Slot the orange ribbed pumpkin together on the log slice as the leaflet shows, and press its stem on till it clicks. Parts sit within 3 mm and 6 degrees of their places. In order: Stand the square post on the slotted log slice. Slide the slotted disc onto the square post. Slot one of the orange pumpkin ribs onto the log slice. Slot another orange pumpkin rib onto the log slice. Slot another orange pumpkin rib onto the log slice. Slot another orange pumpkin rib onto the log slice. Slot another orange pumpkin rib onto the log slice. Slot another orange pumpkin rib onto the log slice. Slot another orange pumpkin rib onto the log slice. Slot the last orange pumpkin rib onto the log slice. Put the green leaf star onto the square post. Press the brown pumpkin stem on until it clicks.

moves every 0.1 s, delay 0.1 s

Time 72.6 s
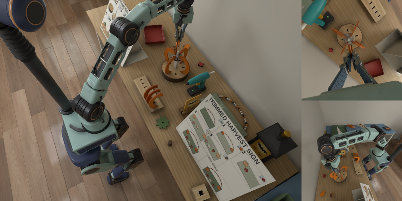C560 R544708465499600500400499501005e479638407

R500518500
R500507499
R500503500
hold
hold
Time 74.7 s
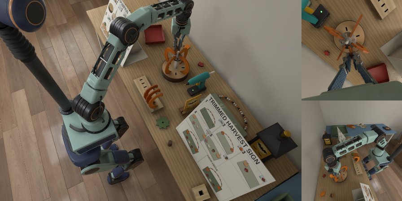C560 R544722465499600500400499501018e478639408

R500500500
hold
hold
R500490500
R499480499
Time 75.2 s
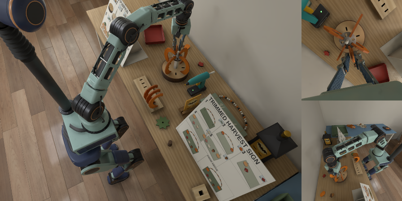C560 R544720465499600500400499501018e478639408

R498470496500497500500
R495467491500493500500
R492475486500487500500
R489488481500483500500
R488497479499482500500
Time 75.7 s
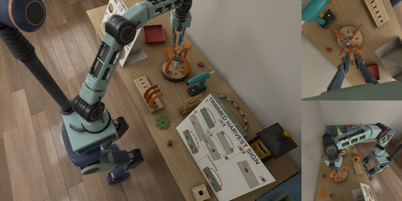C560 R540707460499600500402499483018e474631401

R488499479499482500500
R488500479500481500500
R488500479500482501500
R487500478500481501500
R488500479500482500500
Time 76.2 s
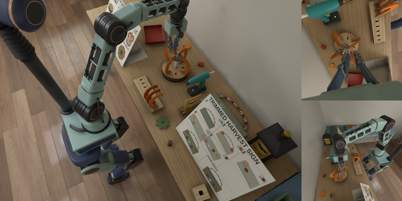C560 R533707448499600500414499449018e468622391

R488500478499482500500
R488500479499481500500
R488501480500481500500
R488500479500482500500
R488500479499482500500
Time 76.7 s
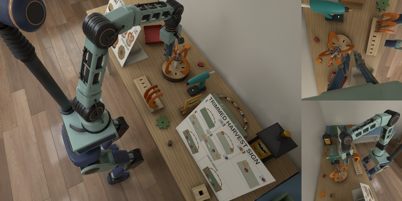C560 R527707436500600500437500422018e461615381

R488500479499482501500
R488500478500482501500
R488500479500481500500
R487500479499481500500
R488501479499482500500
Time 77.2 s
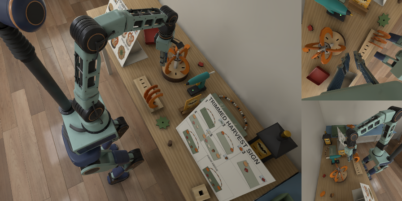C560 R520707424500600500468500405018e454611372

R488501478500482501500
R488500479500482501500
R488500479499482500500
R487500479499481500500
R488500479499481500500
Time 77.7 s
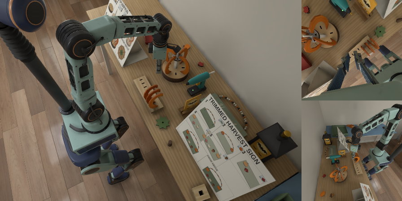C560 R513707413500600500504500400018e446608363

R489500479499482500500
R488501479500482501500
R487503479500482501500
R489509481499484500500
R490515483499485500500
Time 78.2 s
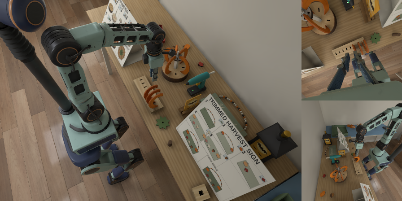C560 R506710400500600500540500408018e438607355

R494517489500491501500
R498514496500497500500
R500508500
hold
hold
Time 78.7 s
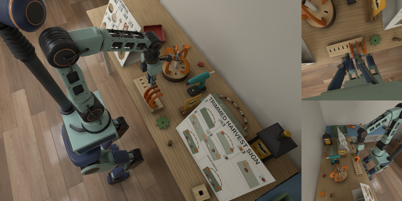C560 R505715398500600500545500411018e438607355

R500500500
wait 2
R500508500
R500516501
R500520501
R500520500
R500516500
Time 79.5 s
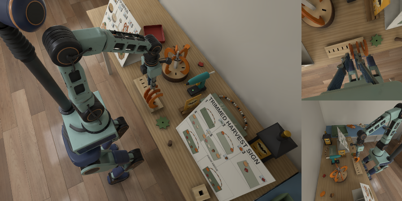C560 R505722399499600500545500411018e441607358

R500511500
R500505500
hold
hold
R500500500
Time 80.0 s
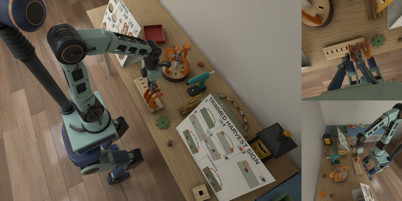C560 R505726398500600500545500411018e443608359

R500500500500500500482
hold
hold
hold
hold
hold
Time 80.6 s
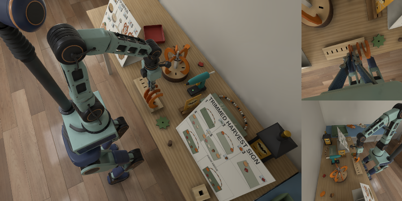C560 R505726398500600500545500411005e443608359

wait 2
R500490500
R500479502
R498471512500502500500
R497468526500505500500
R498477541500508501500
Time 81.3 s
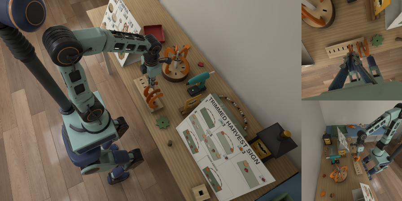C560 R504716402500600500543500410005e439607357

R501491550500510501500
R510497552500512500500
R518496550501512500500
R526496547501512500500
R532496544501512500500
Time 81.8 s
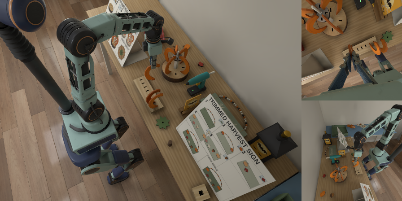C560 R511710431499600499521499402005e454611373

R536496542501512500500
R537497540501512499500
R533505534501511499500
R526513527501508499500
R515516515501504499500
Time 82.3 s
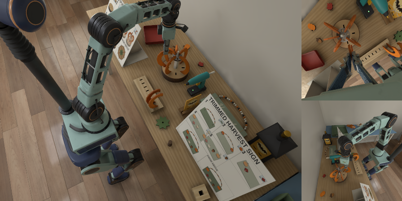C560 R529712451498600499500499400005e470622391

R506514506
R501507500
R500502499
hold
hold
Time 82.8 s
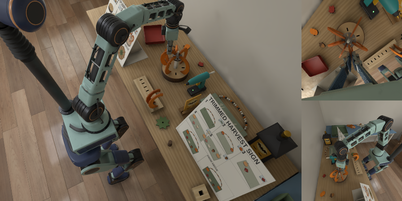C560 R530716453499600500499500400005e471624392

hold
R500502499
R499504498
R499505498
R500506499
R500507500
R500508500
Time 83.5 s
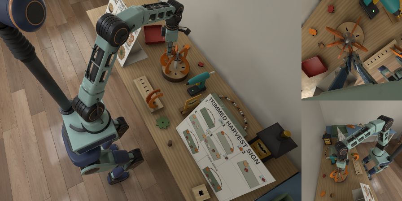C560 R530719452499600500499500400005e471624392

R500508500
R500507500
R500504500
hold
hold
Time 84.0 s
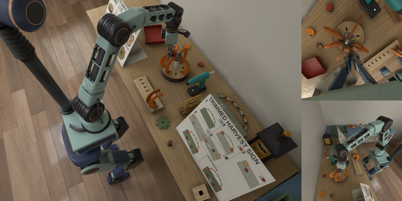C560 R530721452499600500499500400005e472624392

R500501500500500500512
hold
hold
hold
hold
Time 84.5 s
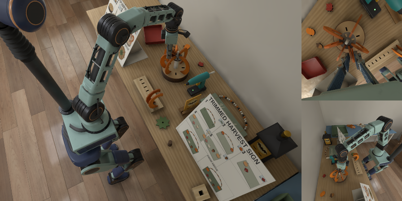C560 R530722452499600500499500400018e472624393

hold
hold
hold
R500491500
R500481499
R498470495500499500500
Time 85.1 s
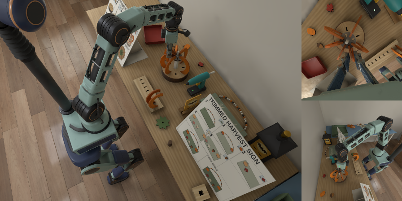C560 R530717452499600500499500400018e471623392

R496466488500498500500
R490475474500494500500
R485488460499491500500
R483497453499490500500
R483500452500489501500
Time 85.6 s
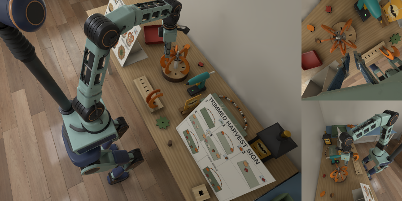C560 R523707433500600500514500401018e461614378

R483501453500489501500
R483501454499490500500
R483501454499490500500
R483501452499489501500
R483501452499489501500
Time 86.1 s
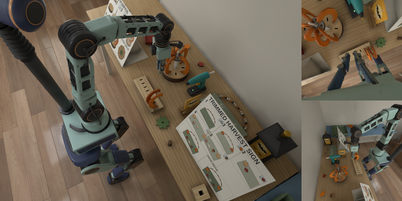C560 R515707409500600501532501405018e446608362

R483502455499490500500
R486510462499492500500
R490517472499494501500
R495518485
R499513496499499500500
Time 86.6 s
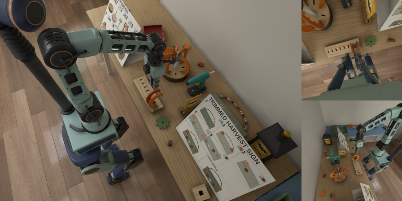C560 R508714392499600500545501410018e437607354

R500507500
hold
hold
hold
hold
R500507500
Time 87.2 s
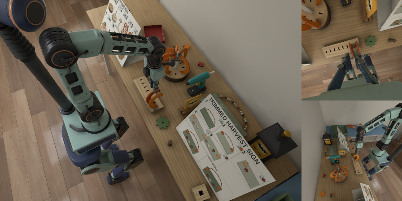C560 R508715392500600500545500411018e438607355

R500515500
R500520500
R500520500
R500516500
R500511500
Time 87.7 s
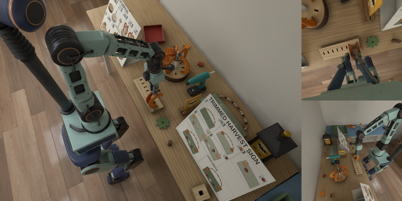C560 R508724392499600500545500411018e442607358

R500506500
hold
hold
R500500500500500500482
R500500500
hold
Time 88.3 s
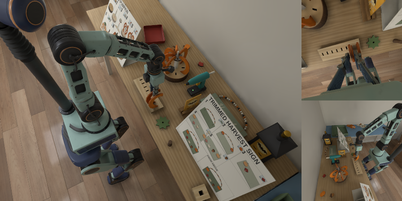C560 R508726392499600500545500411013e443607358

hold
hold
hold
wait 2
R500490500
R501479501500499500500
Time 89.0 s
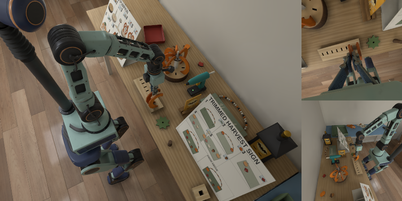C560 R508726392499600500545500411005e442607357

R505471508500495500500
R511469516500490500500
R516479522500485500500
R520491527500482500500
R522497529500481500500
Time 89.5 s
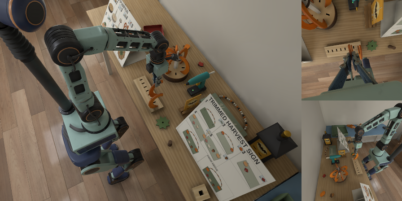C560 R513712399500600500560500420005e445608360

R521497529500481500500
R521497529500481500500
R521498529500481499500
R521497529500481499500
R521497528501481500500
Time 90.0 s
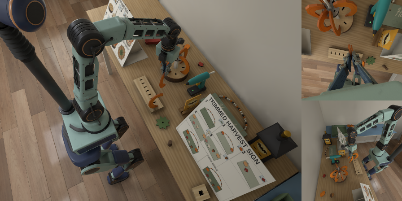C560 R525711416499600499585500447005e458612371

R521497528501481500500
R521497528501481499500
R521497529500481499500
R521499529500481500500
R520506526500483500500
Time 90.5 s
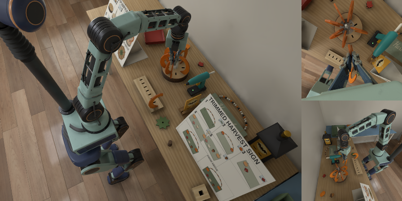C560 R537709431499600499598501481005e471619381

R517513522501486500500
R509515513501491499500
R503514505
R500507501
R500502500
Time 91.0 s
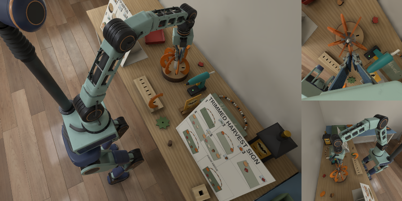C560 R543716439500600499600500499005e477624385

hold
hold
hold
R500502499
R501504499
R501506499
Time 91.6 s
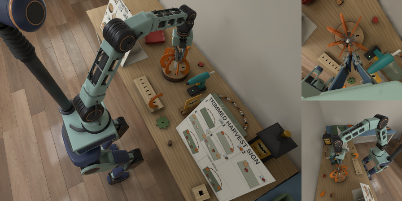C560 R543717439500600499600500499005e478624385

R500507500
R500507500
R500507500
R500508500
R500507500
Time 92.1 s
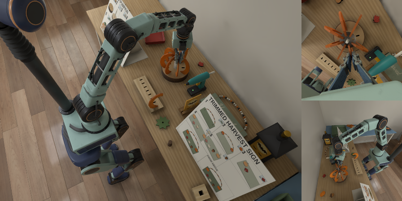C560 R543721439500600499600500499005e478625385

R500504500
hold
hold
R500501500500500500512
hold
hold
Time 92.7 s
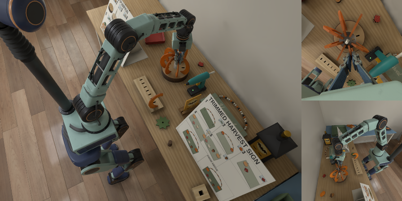C560 R543722439500600499600500499013e479625386

hold
hold
hold
R500491500
R499481499
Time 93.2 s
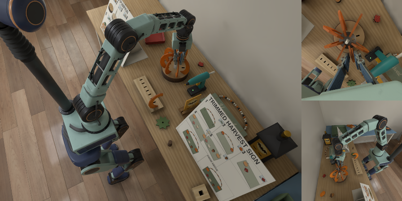C560 R543721439500600499600500499018e478624385

R497469496500502500500
R494465491500506500500
R489474481500511500500
R484489473500515501500
R483497469500518501500
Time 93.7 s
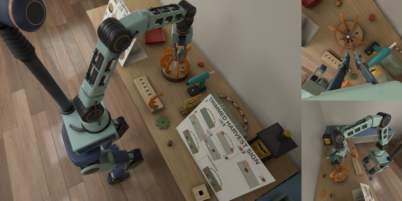C560 R539707433500600499599500487018e470618379

R483500469500518500500
R482501470500518500500
R482501469499518501500
R482500470499518501500
R482500470500517501500
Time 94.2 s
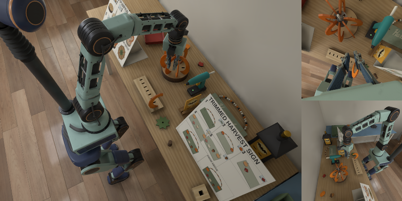C560 R530707416500600500589500454018e458611369

R482500470500517501500
R483500470499517500500
R483501469499518500500
R482501470500518501500
R482501470500517501500
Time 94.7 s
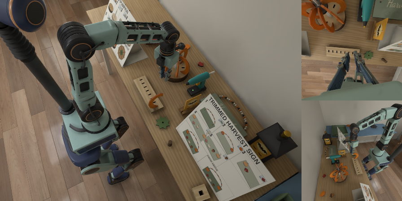C560 R520707399500600500568500427018e445608359

R482502470499517501500
R485509473499516500500
R488517479499513500500
R493518489499507501500
R498513496
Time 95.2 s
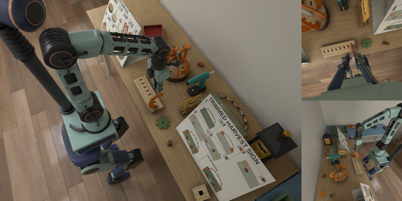C560 R511713385499600500545500411018e437607354

R500507499500500500500
hold
hold
hold
hold
R500507501
